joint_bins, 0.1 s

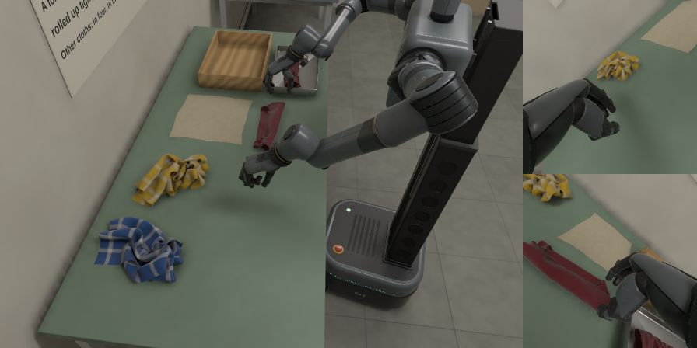R joints 58 55 -75 125 39 -75 78, 504 -43 118, -11 -2 -99, 98 18 -11, 50, tips 16 14 123, 27 80 124, 6 80 124, -16 80 121. L joints 40 125 -86 136 18 -21 93, 418 426 127, 1 0 -100, -99 -17 -1, 19, tips 16 -29 124, 25 -65 124, 6 -64 124, -13 -40 66. Torso joints 665. Base. Camera 164 1127 963, 23 -64 -73, -94 -34 1

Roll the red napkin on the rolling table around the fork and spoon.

131 117 126 120 132 124 131 132 128 128 128 128 128 128 128 128 128 128 128 128 128 128 128 128 128 128 128 49 128 128 128 128 128 128 128 128 128 128 128 128 128 128 128 128
